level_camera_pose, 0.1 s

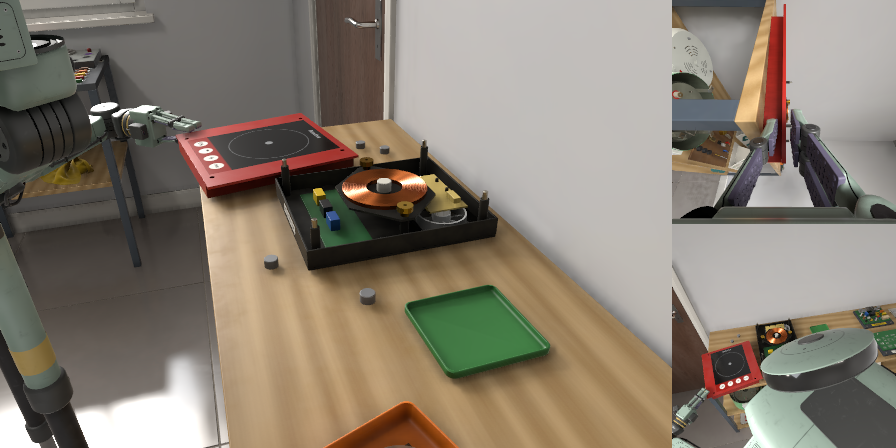R -341 411 1153, 91 0 -42, 0 -100 0, 16. Base. Camera 441, -2 50 87, 100 3 0
R415603538591500458500400500016 B500500500

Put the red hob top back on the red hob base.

R417603537591500459500400500000
